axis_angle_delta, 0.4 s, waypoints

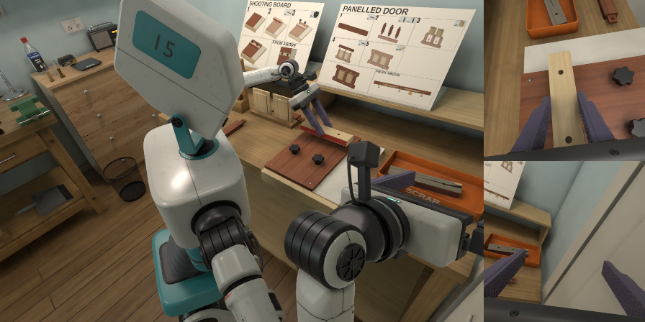R 374 -405 1238, 95 13 -29, 22 -92 33, 128. L 551 159 952, 28 -54 -79, -90 -43 -2, 43. Base. Camera 31 -559 1562, 19 74 -65, 93 -35 -13

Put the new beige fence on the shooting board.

right position: 0.0 0.0 0.0
left position: -0.1 0.0 -1.1; rotation: 0.61 0.78 -0.16 0.2; gripper: 3.0
base: 0.0 0.0 0.0
